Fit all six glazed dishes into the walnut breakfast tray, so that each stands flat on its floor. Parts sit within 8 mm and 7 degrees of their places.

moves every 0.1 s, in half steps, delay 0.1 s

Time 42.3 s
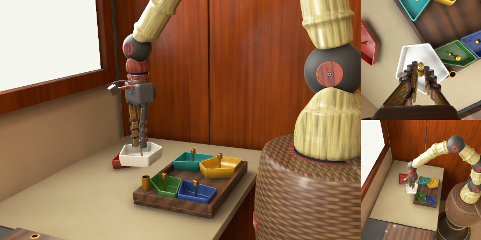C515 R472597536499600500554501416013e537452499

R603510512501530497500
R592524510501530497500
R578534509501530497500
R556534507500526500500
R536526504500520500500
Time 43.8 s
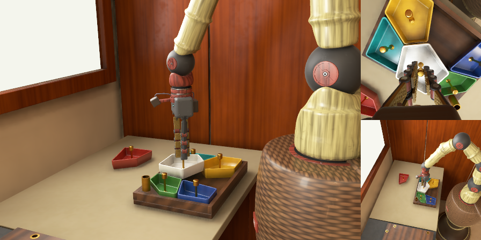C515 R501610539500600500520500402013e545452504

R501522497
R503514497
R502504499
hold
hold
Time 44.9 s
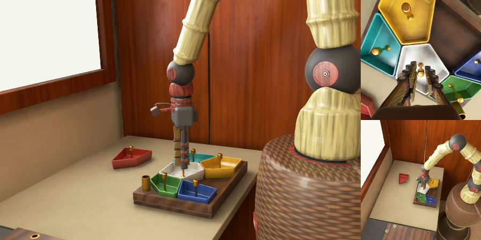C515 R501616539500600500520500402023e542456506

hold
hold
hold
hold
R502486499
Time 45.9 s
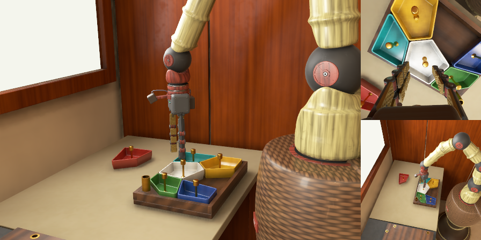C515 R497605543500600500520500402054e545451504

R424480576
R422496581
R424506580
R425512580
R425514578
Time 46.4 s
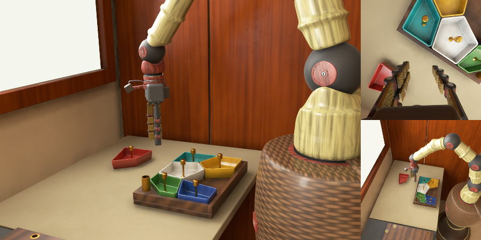C515 R477603563501600499520499402054e536458514

R424518576
R425518573
R432520569
R447516557
R464514539
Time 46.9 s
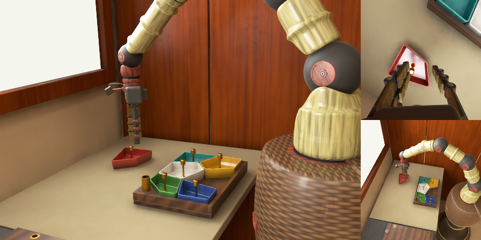C515 R458608583501600499520499402054e523474526

R480506520
R494502507
hold
hold
R501514497501500502460
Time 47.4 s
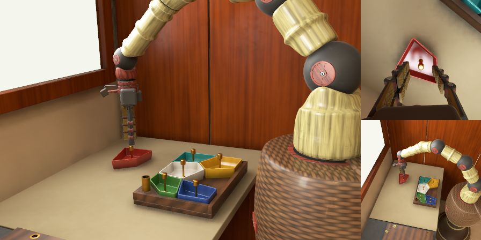C515 R454610587500600500520500402054e519480530

R499532498501500502460
R501542497500500500460
R500534500
R501522497
R503510497501500502460
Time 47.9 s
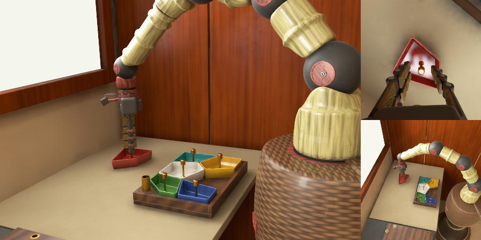C515 R454619587500600500520500402045e517485531

R503500497503500501460
hold
R501496497500500500500
hold
hold
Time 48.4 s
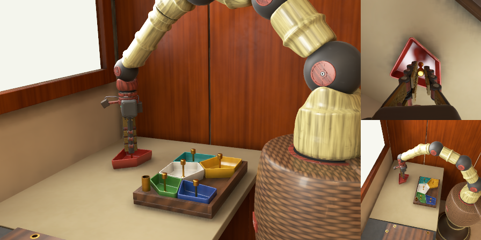C515 R454620587500600500520500402014e517486532

hold
R508480493500494500500
R514464486500486500500
R527444475500472500500
R542432463500458500500
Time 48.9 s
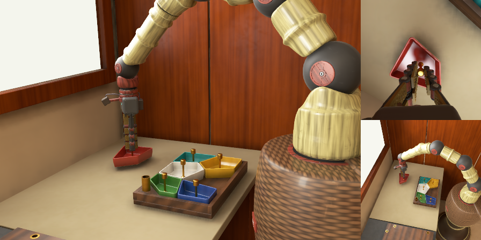C515 R455616585500600500526500404013e518483530

R552430452500442500500
R558438444500430500500
R563450440499420498500
R564454437501414497500
R568460436499412498500
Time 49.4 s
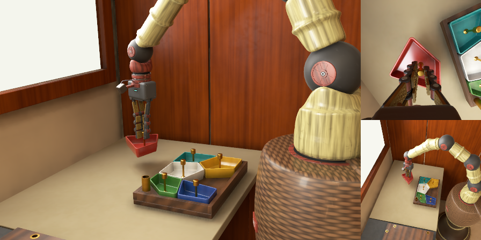C515 R469602572499600500575501434013e529465520

R571464433499410498500
R571468433499410498500
R571468433499410498500
R571470433499412498500
R571472433499412498500
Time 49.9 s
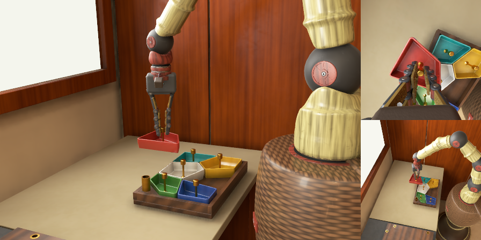C515 R487594556499600501600501508013e543452508

R573478432499410498500
R573484432499410498500
R573494432499412498500
R571504433499412498500
R569520433499416498500
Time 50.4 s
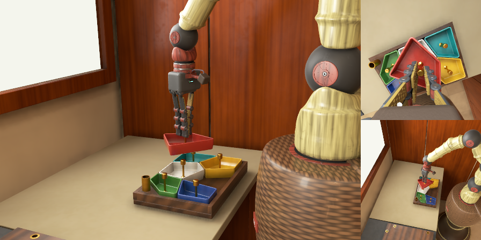C515 R505591538500600501564500577013e557443495

R564532437500422500500
R557544446500434500500
R546548459500448500500
R532542471499464498500
R519530482499476498500
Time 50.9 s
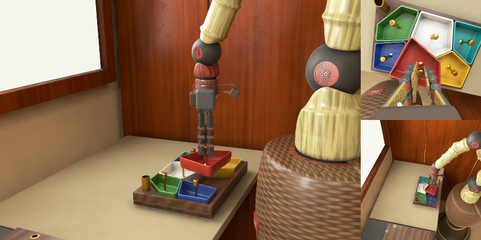C515 R519602525499600501510500599013e562442491

R508512493500488500500
hold
hold
R506502498500498500500
R506512498
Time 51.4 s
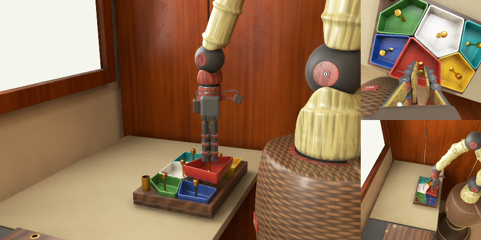C515 R520605524499600500503500600013e561444492

R504522499
R500526500
R500530500
R502530499
R504524499
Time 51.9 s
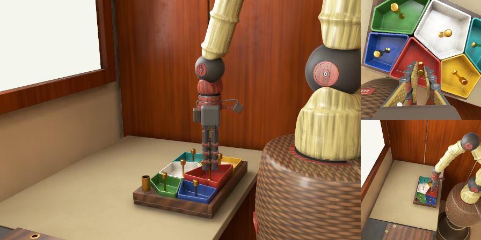C515 R520611523500600500502500600013e556448495

R502514499
hold
R502498499
hold
hold
R502500499500500500540
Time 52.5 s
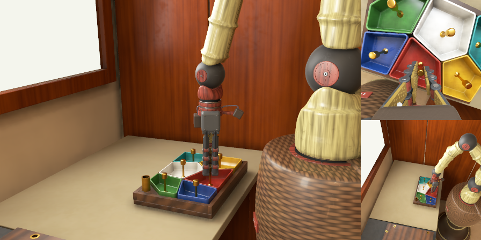C515 R520616523500600500502500600013e553450498

hold
hold
hold
hold
hold
hold
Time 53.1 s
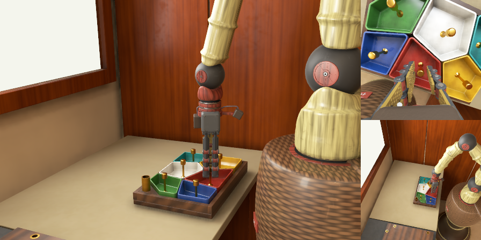C515 R520616523500600500502500600028e553450498

hold
hold
hold
R502486499
R503464497
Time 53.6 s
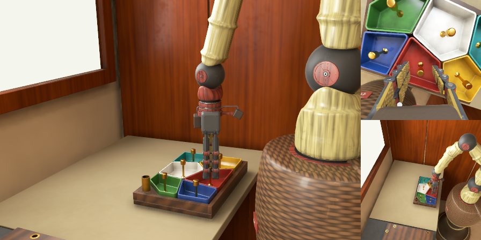C515 R520616523500600500502500600053e553450498

R503438497
R503414497
R502400499
R502400499
R502416499
